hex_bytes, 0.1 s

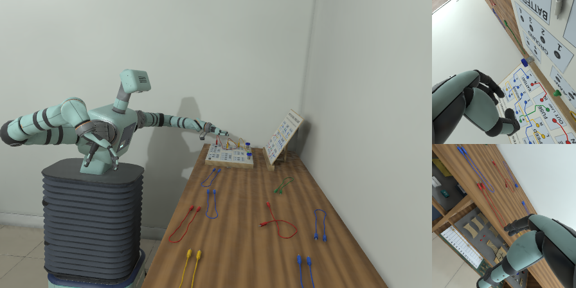R -359 351 1043, -2 99 -15, 100 1 -8, 81, tips 13 -10 103, 18 89 104, 3 90 105. L 104 405 1951, 93 26 26, -30 16 94, 14, tips 14 -21 91, 14 -58 91, 6 -37 63. Base. Camera 543, 2 23 97, 100 -7 0

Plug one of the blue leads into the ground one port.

8008008008008008000008008008008008008008008008008097717A192D7A9858D30800800800800800800800800800800800800
